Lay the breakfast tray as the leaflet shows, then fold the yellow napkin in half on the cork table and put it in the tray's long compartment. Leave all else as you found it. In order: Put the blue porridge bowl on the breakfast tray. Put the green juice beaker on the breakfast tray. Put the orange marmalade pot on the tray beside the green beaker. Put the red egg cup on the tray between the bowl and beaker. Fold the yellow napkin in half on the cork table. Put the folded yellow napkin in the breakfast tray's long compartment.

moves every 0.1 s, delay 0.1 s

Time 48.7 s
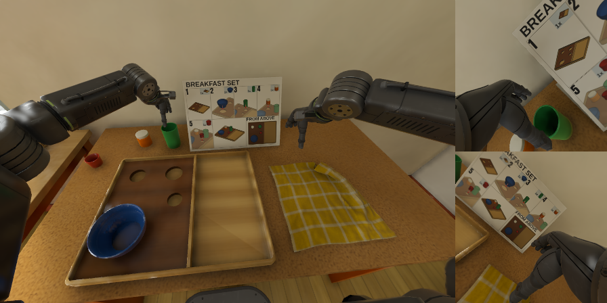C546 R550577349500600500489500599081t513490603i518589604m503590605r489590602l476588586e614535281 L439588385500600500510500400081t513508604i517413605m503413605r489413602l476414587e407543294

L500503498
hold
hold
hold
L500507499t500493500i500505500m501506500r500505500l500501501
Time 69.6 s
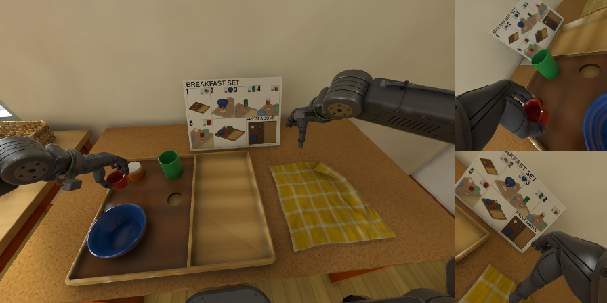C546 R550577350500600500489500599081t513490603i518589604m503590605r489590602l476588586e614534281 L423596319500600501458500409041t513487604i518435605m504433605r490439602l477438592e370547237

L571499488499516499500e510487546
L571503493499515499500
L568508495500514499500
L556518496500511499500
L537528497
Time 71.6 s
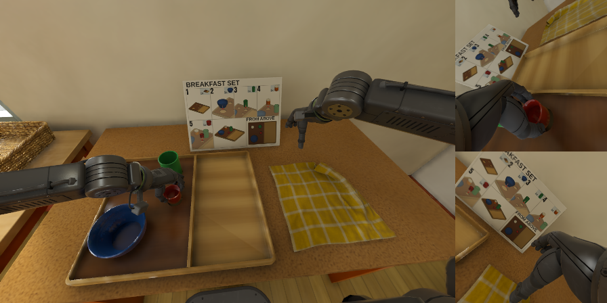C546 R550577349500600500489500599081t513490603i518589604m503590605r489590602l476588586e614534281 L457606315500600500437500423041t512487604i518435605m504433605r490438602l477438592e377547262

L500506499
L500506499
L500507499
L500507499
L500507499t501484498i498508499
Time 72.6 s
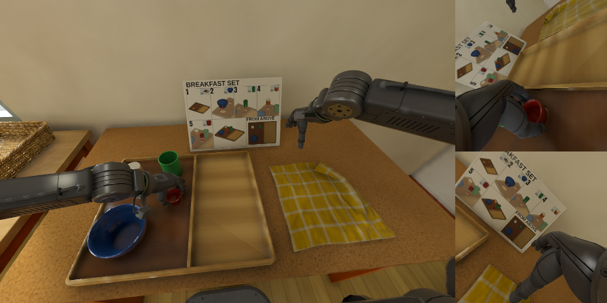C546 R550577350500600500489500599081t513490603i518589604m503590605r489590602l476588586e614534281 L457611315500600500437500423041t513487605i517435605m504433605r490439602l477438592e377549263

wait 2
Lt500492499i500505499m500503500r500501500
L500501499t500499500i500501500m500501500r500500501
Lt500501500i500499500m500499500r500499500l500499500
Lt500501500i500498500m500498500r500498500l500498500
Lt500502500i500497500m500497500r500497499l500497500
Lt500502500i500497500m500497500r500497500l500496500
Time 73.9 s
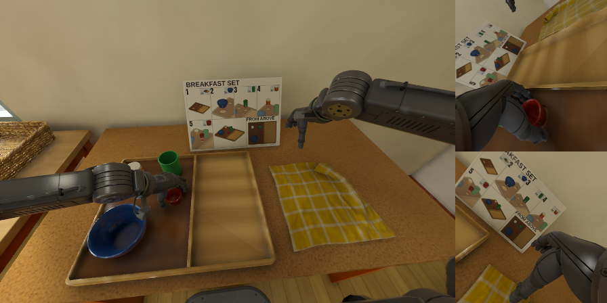C546 R550577349500600500489500599081t513490603i518589604m503590605r489590602l476588586e614534281 L457612315500600500437500423065t513499605i517422605m503422605r490422602l477422590e377549263

Re500504502 L500482499500504500500e500487497
L501473498500509500500
L503472498500515500500
L507474497500520500500i501500500
L511477496500523500500
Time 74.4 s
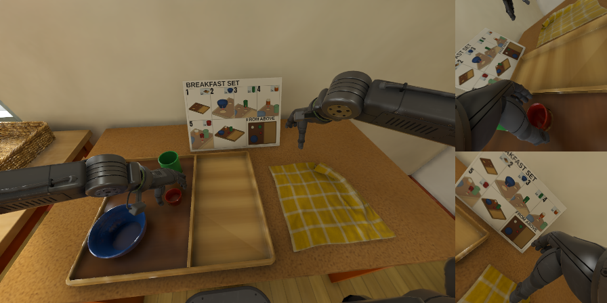C546 R550578349500600500489500599081t513490603i518589604m503590605r489590602l476588586e614535281 L458604314500600500428500430066t513500605i517422605m503422605r490422602l477421590e377544262

L515479495500524500500
L517480494500524500500
L518481493500524499500
L517482493500524499500
L517482493500524499500e510493515
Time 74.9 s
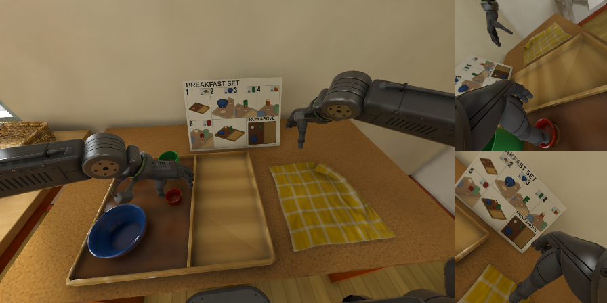C546 R550578349500600500489500599081t513490603i518589604m503590605r489590602l476588586e614535281 L464596313500600500409500458066t513500605i518422605m503422605r490422602l477421590e380541267

L517482494500524500500e513492518
L518482494500524500500
L518482494500523500500
L517484493500522500500
L514486494500519500500
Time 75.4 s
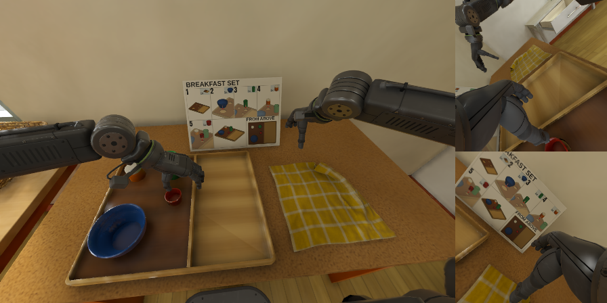C546 R550577349500600500489500599081t513490603i518589604m503590605r489590602l476588586e614535281 L471588310500600500400500490066t513500605i518422605m503422605r490422602l477421590e385538274

L511490495500515499500
hold
hold
hold
hold
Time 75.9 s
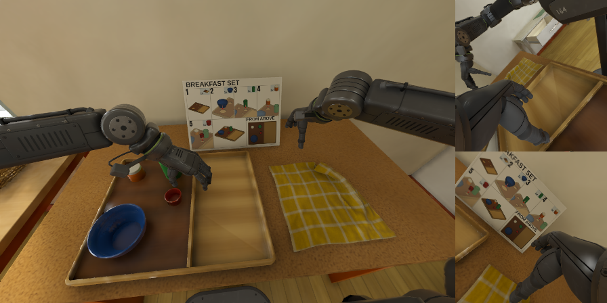C546 R550577349500600500489500599081t513490603i518589604m503590605r489590602l476588586e614535281 L475585309501600500400501507066t513500605i518422605m503422605r490422602l477421590e387538277

B500499500
B499494504
B498483510
B498470517
L504499499500500501500 B497457523
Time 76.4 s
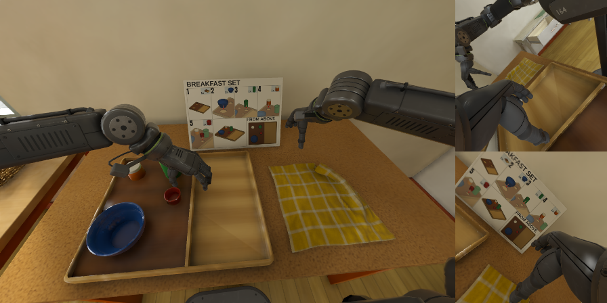C546 R551577349501600500489500599081t513490603i518589604m503590605r489590602l476588586e616535281 L475585309501600500400501507066t513500605i518422605m503422605r490422602l477421590e389538277

B497448529
B496440534
B496436537
B496434538
B497435537
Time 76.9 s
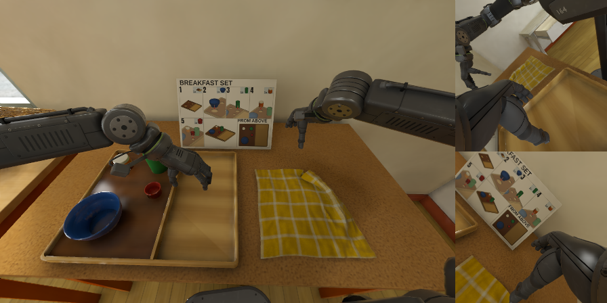C546 R550577350500600500489500599081t513490603i518589604m503590605r489590602l476588586e614535281 L475585309500600500400500507066t513500605i518422605m503422605r490422602l477421590e387538277

B497438535
B497443532
B497452527
B497462521
B498474515
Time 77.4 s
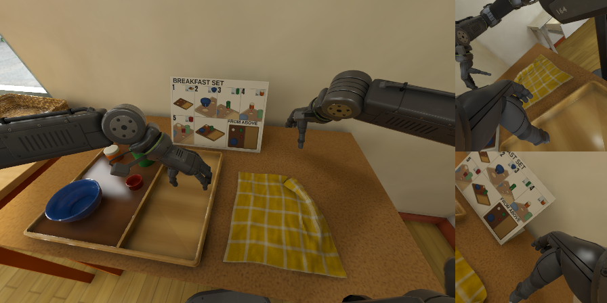C546 R550578349500600500489500599081t513490603i518589604m503590605r489590602l476588586e613535281 L474585309500600500400500507066t513500605i518422605m503422605r490422602l477421590e386538277

B499487508
hold
hold
hold
hold
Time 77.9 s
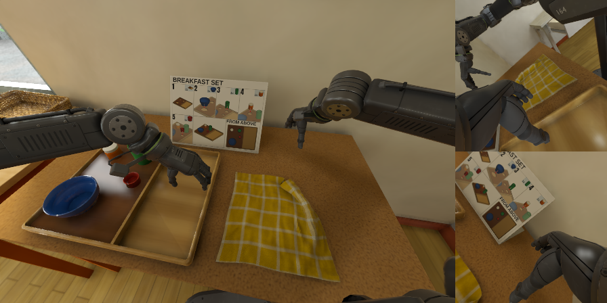C546 R550577349500600500489500599081t513490603i518589604m503590605r489590602l476588586e615535281 L475585309500600500400500507066t513500605i518422605m503422605r490422602l477421590e388538277

hold
hold
hold
R497502496501495501500t500501500i500499500m500499500r500499500l500499500 L513503491500501500500t500501500i500498500m500498500r500498500l500498499
R496506493502489501500t500505501i500495501m500495500r500495500l500497502 L528506483500502500500t500503500i500497500m500497500r500496500l500497499
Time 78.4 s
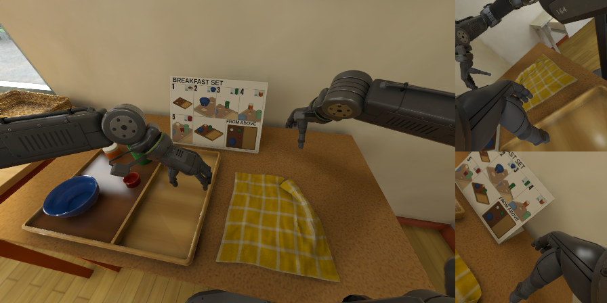C546 R550578349500600500488500599081t513490603i518589604m503589605r489590602l476587586e615536281 L475586309500600500400500507066t513500605i518421605m503421605r490421602l477420590e388538277

R496510490503483502500t500504501i500494501 L544509475500503500500m500497500
R496512488503480503500t500506501i500495501m500495500r500495500 L552511470500504499500e531493529
R495513488503478504500i500498500m500499500r500496500l500497502 L556512468500504499500
R494513487504478504500t500513502i500494501m500498500 L557513466500504499500
R493513487504478503500t500502500i500499500m500499500r500499500 L557513466500504499500
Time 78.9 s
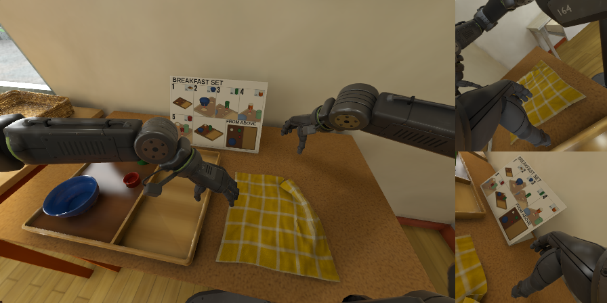C546 R548582345495600503462495592071t513499605i518581606m503584605r490582602l476583588e618540275 L496590298500600500401500512072t513503605i518419605m503419605r489418602l477418589e401535289

R493513487504478503500t500509501i500495501m500496500 L557513466500504499500
R493513488503478503500t500495499i500502499m500498500 L558512466501504498500
R493514488503478503500m500499500 L558512466501504498500e563496525
R493514488503477503500 L557513467500504498500e567496520
R493514487503477504500 L554514468500504499500e564501516
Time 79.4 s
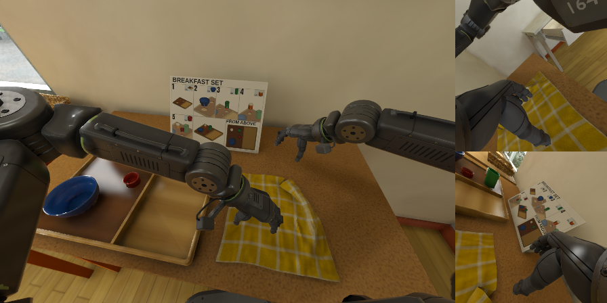C546 R545588341490599506435489576070t513498605i518581605m503581605r490582602l476583589e620544271 L519596285501600500402501518072t513503605i518419605m503419605r489418602l477418589e425533301

R494513487504477504500 L542519475e553508511
R493513487504478503500 L528523482
R493513488504478503500 L514519490
R492513488503478503500
R492513489503478504500 L501504498
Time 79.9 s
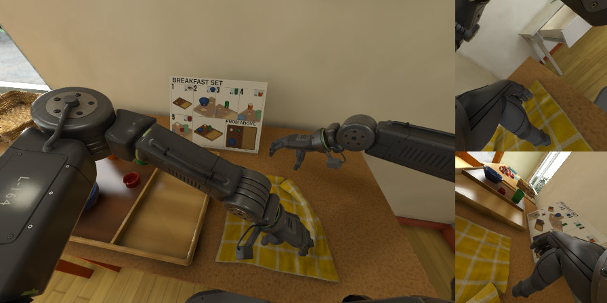C546 R542594336483598507416482551071t513498605i518581605m503581605r490582602l476583589e621546270 L531603278501600500402501520072t513503605i518419605m503419605r489418602l477418589e440536304

R493513488504478503500
R494514488504478503500
R494515488504479503500
R494521490502484502500
R495525492501490501500
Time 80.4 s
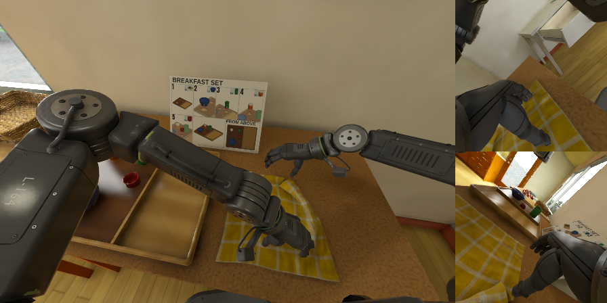C546 R539601332477597505406476523071t513498605i518581605m503581605r490582602l476583589e620549272 L531603278501600500402501520072t513503605i518419605m503419605r489418602l477418589e440537304

R497521494e498502506
hold
R499503498501500500500
hold
hold
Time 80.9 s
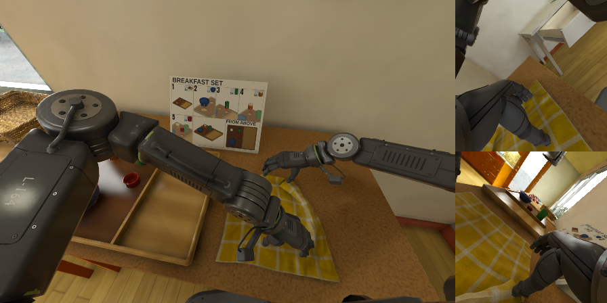C546 R539606330476597505405476519071t513498605i518581605m503581605r490582602l476583589e620550273 L531603278501600500402502520072t513503605i518419605m503419605r489418602l477418589e441537304

hold
hold
hold
R498498499
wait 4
R499511499
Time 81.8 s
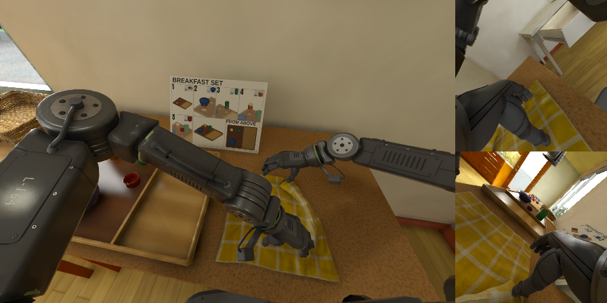C546 R539606330476597505405476519071t513498605i518581605m503581605r490582602l476583589e620550273 L531603278501600500402502520072t513503605i518419605m503419605r489418602l477418589e441537304

R499523499
R499529499
R501526499
R510517500
R520508501
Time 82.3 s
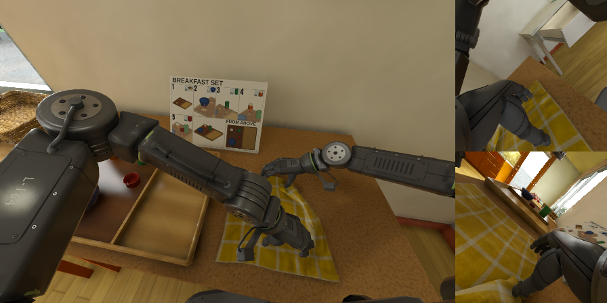C546 R539615330476597505405476519071t513497605i518581605m503581605r490582602l476583589e619553275 L531603278501600500402502520072t513503605i518419605m503419605r489418602l477418589e441537304

R530502503
R535501503
R537500504t499497499
R538501504t499496499
R537500504t499494499
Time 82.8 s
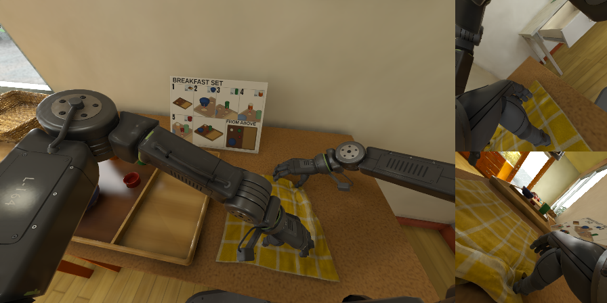C546 R553616332476597505405476519068t513501605i518581605m503581605r490582602l476583589e622553269 L531603278502600500402502520072t513503605i518419605m503419605r489418602l477418589e441537304

R534498504
R523488502t498493499
R508477501500500499500
R484472499499500496500t499498499
R464476498498500491500t500502500e495492516 L498500499
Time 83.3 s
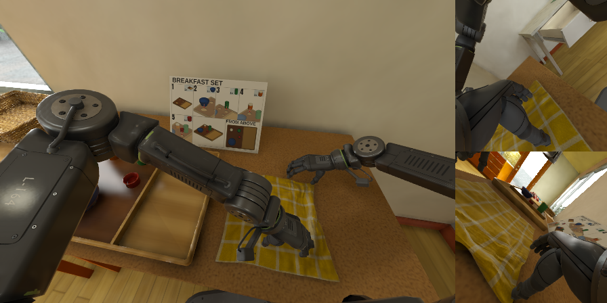C546 R560611333477597505405477520075t512494604i518581605m503581605r490582602l476583589e623552265 L531603278501600500402501520072t513503605i518419605m503419605r489418602l477418589e440537304

R450484498497500488500e489491529 L498505499
R446492498497500486500t501502501e484490537 L499510499
R452498498498500487500 L499513499
R461502498498500489500 L500513499
R475502498499500493500
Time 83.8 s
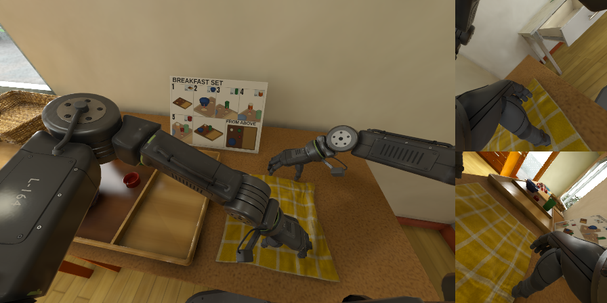C546 R542607333495600501402495520072t513497605i518581605m503581605r490582602l476583589e617548278 L531607278501600500402501520072t513503605i518419605m503419605r489418602l477418589e441539304

hold
hold
hold
L499500499
hold
hold
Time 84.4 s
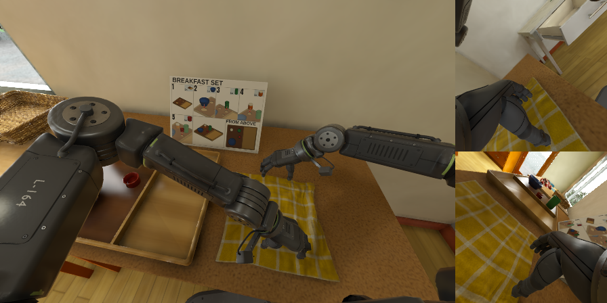C546 R539608332498600500402498520072t513497605i518581605m503581605r490582602l476583589e615548281 L531608278501600500402501520072t513503605i518419605m503419605r489418602l477418589e441540305

hold
L499500499
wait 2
R500509498 L499509498
R500518497 L500518498
R500524496 L501524498
R500523497 L501523499
R500519497 L500519499
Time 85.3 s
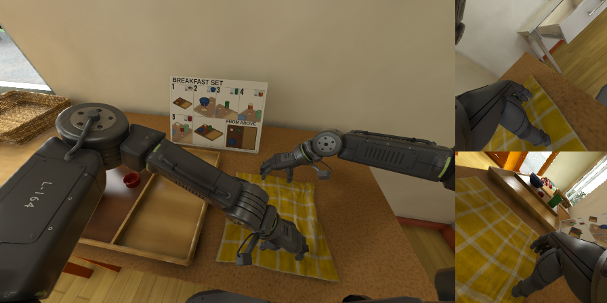C546 R539613332498600500402498520072t513497605i518581605m503581605r490582602l476583589e615550281 L531614278501600500402501520072t513503605i518419605m503419605r489418602l477418589e442545305

R499514498 L499514499
R499508498 L499508499
hold
hold
hold
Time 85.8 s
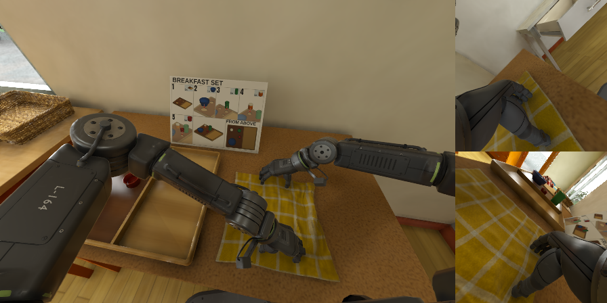C546 R539618332498600500402498520072t513497605i518581605m503581605r490582602l476583589e615551282 L532618278501600500402501520072t513503604i518419605m503419605r489418602l477418589e443548305

hold
R499501500 Lm500499500
Rt500500499
R499502499
Lt500499500
R500501499
Rt500502500m500501500 Lm500499501
hold
Rt500502501
Rt500509500i500494500m500495500r500495500l501497501 Lt500494500i500505500m500505500r500505500l500504502
R499502500t500508500 L499502498
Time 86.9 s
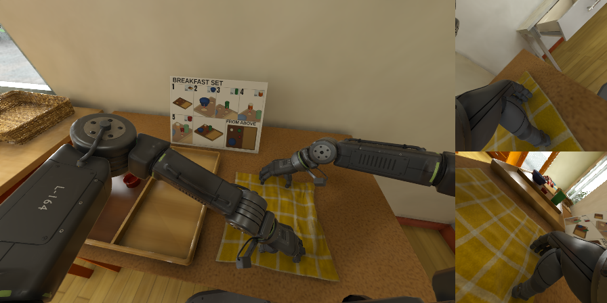C546 R540618332498600500402498520072t513496604i518581605m503582605r490582602l476583589e615551282 L532618278502600500402502520072t513503604i518419605m503419605r489418602l477418589e442548305

R500502501i500494500m500494500r500495500 Lt500494500r500505500l500504502
Rt500502500i500494500m500495500r500495500l500496502 L499501498t500493500i500504500m500505500r500505500l500505502
R498501500i500494500m500495500r500495500l500491502 Li500505500m501505500r500505500
Ri500494500m500495500r500495500l500490502 Lt501493500m501505500r500505500l500505501
R499502499i500494500m500495500r500495500 L499502499t501493501i500505500m500505500r500505500l500504500
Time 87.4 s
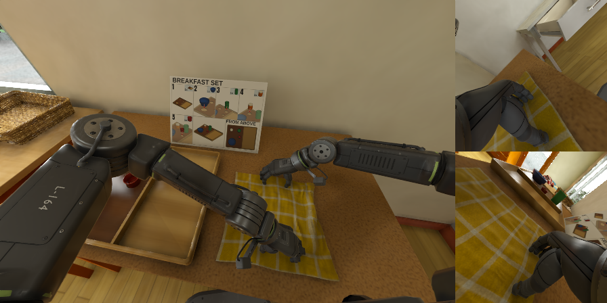C546 R540618332499600500402499520062t514499604i518571605m504576605r490573602l477573592e615551282 L532618278502600500402502520063t512499604i518426605m503422605r490427602l477425592e443548305

Ri500495500m500495500r500495500l500496500 Lt501493500i500505500m500505500r500505500l500503500
Ri500495500m500495500r500495500l500496500 L499501499m500505500r500505500l500503500
Ri500495500m500495500r500495500l500496500 Li500505500m500505500r500505500l500504500
Rm500495500r500495500l500496500 Lt501493500m500505500r500505500
Ri500495500m500495500r500495500l500496500 L499502499t501492501i500505500m500505500r500505500l499503500
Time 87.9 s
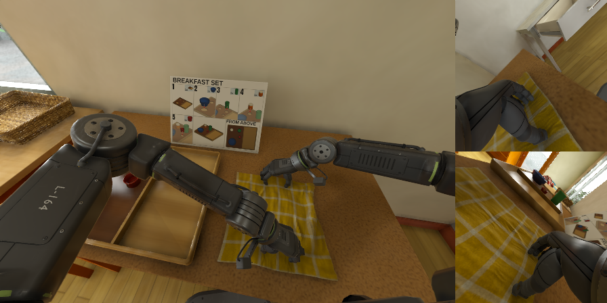C546 R539618332498600500402498520058t513498604i518566605m504571605r490566602l477565592e615552282 L532618278502600500402502520056t512496604i518429605m503426605r490434602l477432592e443548305

Rm500495500r500495500l500496500 Li500505500m500505500r500505500l499503500
Ri500495500m500495500r500495500l500496500 Lt500498500m500505500r500505500l500503500
Ri500495500m500495500r500495500l500496500 Lt501499500i500505500m500505500r500505500l500504500
Ri500495500m500495500r500495500l500495500 L500501499500500499500i500505500m500505500r500505500l500504500
Ri500499500m500495500r500495500l500495500 Li500505500m500505500r500505500l500504500
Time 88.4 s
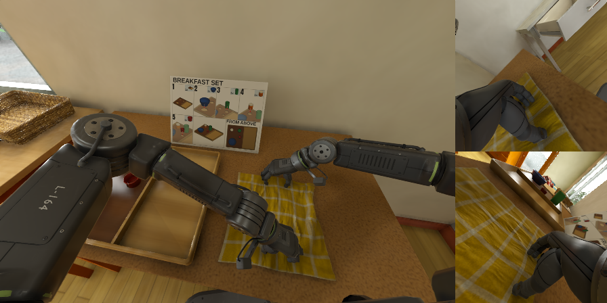C546 R539618332498600500402498520053t513499604i518565606m504565605r490558602l477559592e615552282 L532618278501600500402501520050t512495604i518433605m503432605r490442602l477437592e443548305

R500502499m500495500r500495500l500495500 Li500505500m500505500r500505500l500504500
Rm500495500r500495500l500495500 L498502499i500505500m500505500r500505500l500505500
Rr500495500l500494500 Li500506500m500505500r500505500l500505500
Rt500504501m500499500r500499500l500498500 Lm500505500r500505500l500506500
Rt500514501i500494499m500497499r500506500l500507500 Li500502499m500505500r500505500l500506500
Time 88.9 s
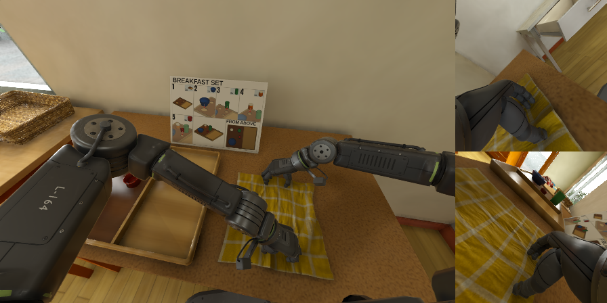C546 R539618332498600500402498520051t513500604i518564606m504562605r490550602l477551592e615552282 L532618278502600500402502520045t512495604i518435606m503440605r490450602l477444592e442549305

Rt501525499i500488497m500494498 L499502500m500505500r500505500l500506500
Rt501532497i500486497m500492498 Lm500505500r500505500l500506500
Rt501531496i500489498m500493499r500501500l500501500 L499501500m500505500r500505500l500506500
R498502500t502529494i500490498m500491499r500495500l500495500 Li500499500m500505500r500505500l500506500
R499499500500500500500t500495501i500504503m500500502l500494500 L499500500t501494500i500501500m500501499r500493500l499497500
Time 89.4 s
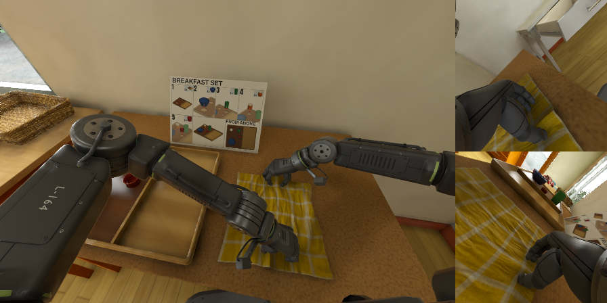C546 R540618332499600500402499520015t513523603i518549603m504554603r490556602l477558592e614552282 L532618278502600500402502520042t512496604i518437605m503445606r490457602l477454592e442549306

Rt499486502i500503503m500499502r500494500l500494500 Lt501492500i500503500m500502499r500489500l500491499
Ri500502503m500498502r500494500l500494500 L499500499t500491500m500502499r500490500
Ri500496500r500494500l500494500 Li500503500m500502500r500496500l501496500
Ri500494500m500495500r500494500l501494500 Lt500492500i500503500m500502500r500501500
Ri500493500m500495500r500494500l501494500 Lt501487499i500506500m500504500r500502500l500502500
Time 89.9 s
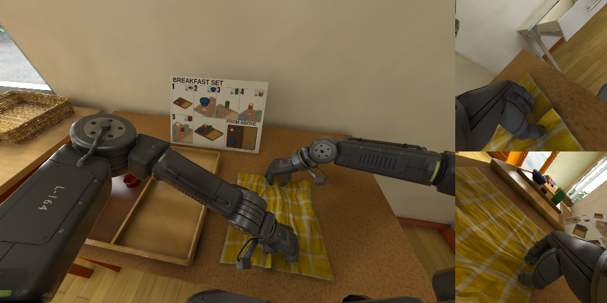C546 R540618332499600500402499520022t513515604i518549606m504550605r490547603l476548592e615551281 L532618278502600500402502520034t513490604i518440605m503448605r489448602l477446592e442548305

Ri500494500m500495500r500494500l500494500 Lt500495500i500499500m500499500r500501500l500501500
Ri500493498m500494499r500494499l500494499 Lt500492500i500503500m500504500r500506500l500505500
Ri500494498m500494500 Lt500494500i500504500l500505500
Rm500495500r500498500 Lt500493500i500504500r500506500l500505500
Rt500504500i500499500r500499500 Lt500492500i500504500m500504500r500506500l500505500
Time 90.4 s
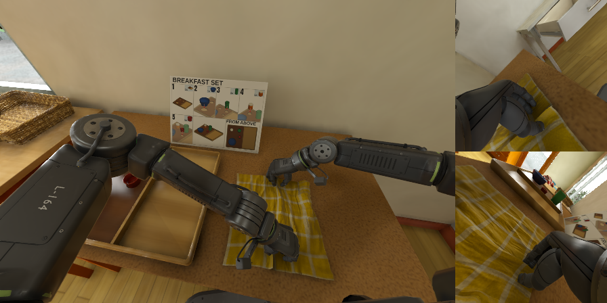C546 R540618332499600500402499520014t513514604i518539604m504542606r490539602l477540591e615551281 L532618278502600500402502520022t513484605i518446605m503452605r489454603l477452592e442548305

Rt501517498i499497499m500498498 Lt500492500i500504501m500504501r500506500l500505500
R500498499t500508501i500499500m500498500 L500498499t500497499i500504500m500504500r500505499l500506500
R499495499t500508501m500498500 L500496499i500505500m500505500l500505500
R499489499t500505501 L500490499i500506500m500505500
R499485499t500508500 L499486499i500505500m500505500r500501500
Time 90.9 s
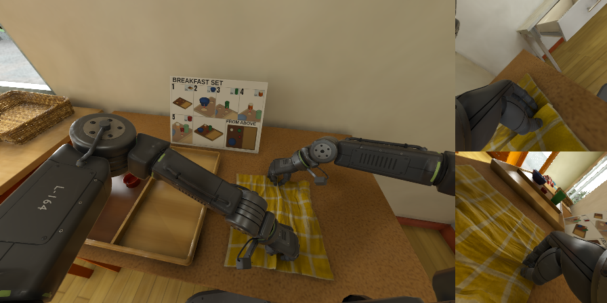C546 R540617332499600500402499520000t513525605i518537604m504538605r489538602l477539591e615551281 L532617278502600500402502520012t513479604i518452605m503458605r489461602l477459592e442548305

R499481499t500508499 L499482499i500506500
R499480499t500509499 L499480499i500506499
R499484499t500511497i499495498m500497498 L499484499i500506499
Rt501521492i498490495m500494496 Lt501493499i499503499m500501499
Rt503530486i497485492m501491495 Lt502482496i499506497m501500498r500496500l500496500
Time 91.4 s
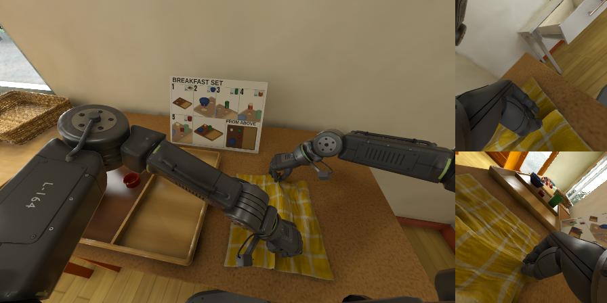C546 R540611332499600500402499520000t513529606i518540605m503539606r489538602l477539591e616549280 L532611278502600500402502520005t512479604i518460605m503462605r489462602l477460592e441543305

Rt503529486 Lt500495501i500498501m500496500
Lt499498501
Lt499498502
Lt500495500
Lt500501500i500490501m500491500r500493500l499492500
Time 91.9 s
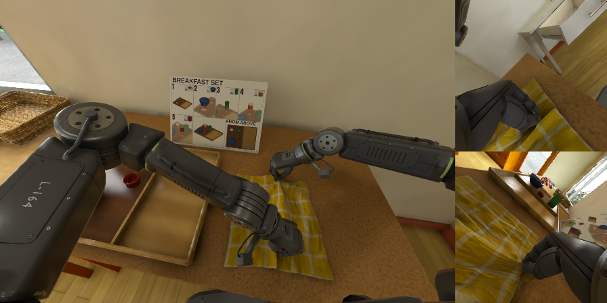C546 R540610332499600500402499520000t513532605i519540605m503537605r489538602l477539591e616549280 L532610278502600500402502520000t512470605i518459605m503459605r489458602l477456592e441543305

Lt500508500i501486500m500486501r500485501l499486500
Lt500514500i500482500m500483501r500482501l500484500
Lt500517500i500482499m500484500r500482500l500486500
Lt500517500i499481499m500484500r500483499l500485500
Lt500512500m500487500r500489499l501489500
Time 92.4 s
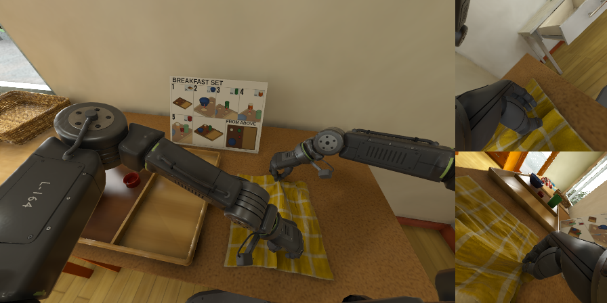C546 R540610332499600500402499520000t513532605i519540605m503537605r489538602l477539591e616549280 L532610278502600500402502520033t512484605i518438606m503439605r489437603l477437592e441543305

Lm500492500r500494500
Li500498500l500496499
hold
hold
L501503499
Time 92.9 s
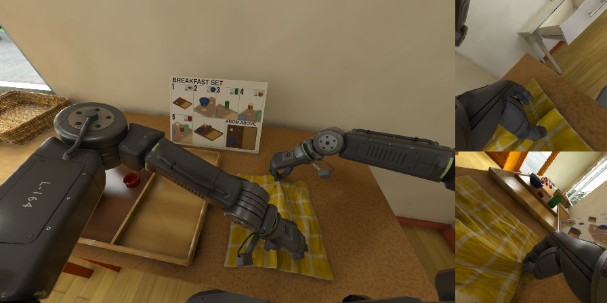C546 R540610332499600500402499520000t513532605i519540605m503537605r489538602l477539591e616549280 L532610278502600500402502520052t512493605i517429605m503428606r489428602l477426591e441543305

L503513500
L504521500
L503523500
L501519500
L500511499
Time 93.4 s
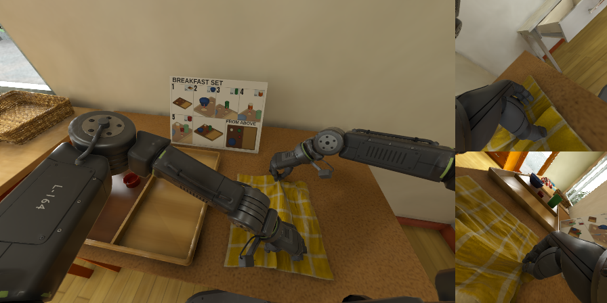C546 R540610332499600500402499520000t513532605i519540605m503537605r489538602l477539591e616549280 L533617278502600500402502520052t512493605i517429605m503428606r489428602l477426591e443548305

hold
hold
hold
hold
Lt501495500i500504500m500505500r500504500l500506500
L498501499i500505500r500505500
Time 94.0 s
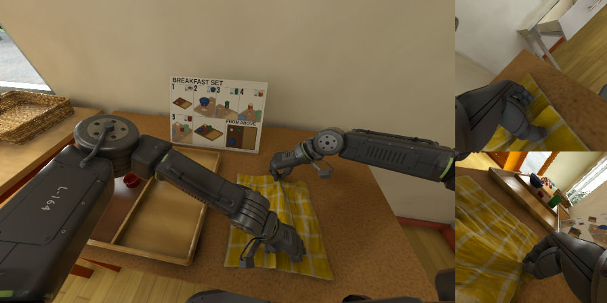C546 R540610332499600500402499520000t513532605i519540605m503537605r489538602l477539591e616549280 L533618278502600500402502520052t512493604i517429605m503429606r489429602l477428592e443549305

L498501498i500505500m500505500r500505500l500506500
Lt501495500i500505500m500506500r500505500l500506500
Lt501495500i500505500r500505500l500506500
Li500505500m500506500r500505500l500506500
Lt501500500i500505500m500506500r500506500l500506500
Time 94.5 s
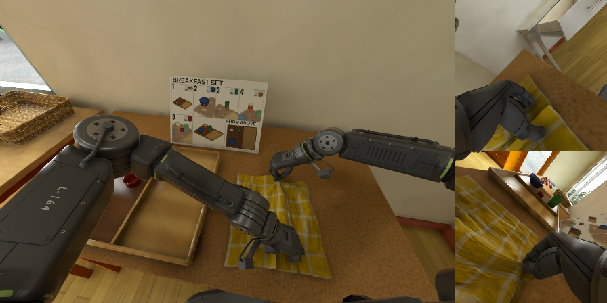C546 R540610332499600500402499520000t513532605i519540605m503537605r489538602l477539591e616549280 L533618278502600500402502520044t512492604i517438605m503434606r489437602l477438591e443549305

L499501499i500505500m500506499r500506500l500505500
Li500505500m501502499r500506500l500505500
Li500505500r500506500l500505500
Li500506500r500506500l500505500
L499500499m500499500r500506500l500505500
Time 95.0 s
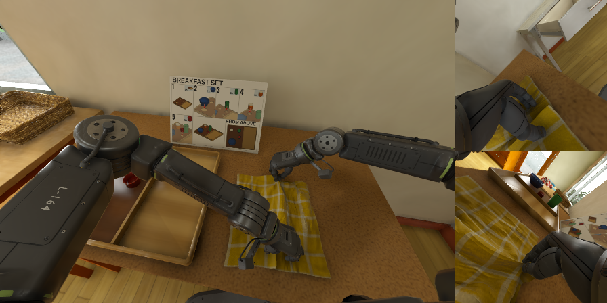C546 R540610332499600500402499520000t513532605i519540605m503537605r489538602l477539591e616549280 L533618278502600500402502520040t512492604i517443606m504436605r489447602l477446592e443549305

Li500507499r500506500l500505500
L498501499t501490500i500506498m500502500r500498500l500497500
Lt502479497i500510496m500505499l500496500
Lt503469493i500513495m500508498r500497500
L500501499t503471492i500512496m500508498r500501500l500501500
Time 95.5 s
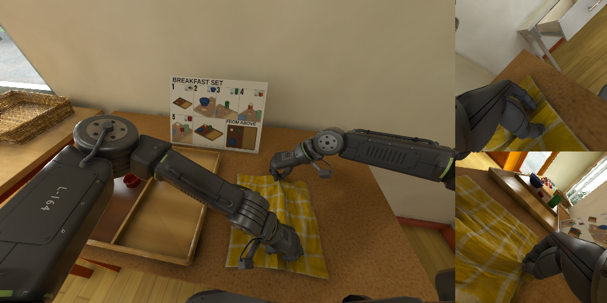C546 R540610332499600500402499520000t513532605i519540605m503537605r489538602l477539591e616549280 L533618278502600500402502520015t513475602i517455602m504441604r489447603l477446592e443549305

Lt502482494i499510498m500508499r500504500l500504500
Li499510498m500506500r500505500l500506500
L499501499t501486496i499511497m500505500r500506500l500505500
Lt502483494i500512495m500505499r500506499l500506500
Lt502482493i499513495m500505499r500505499l500505500
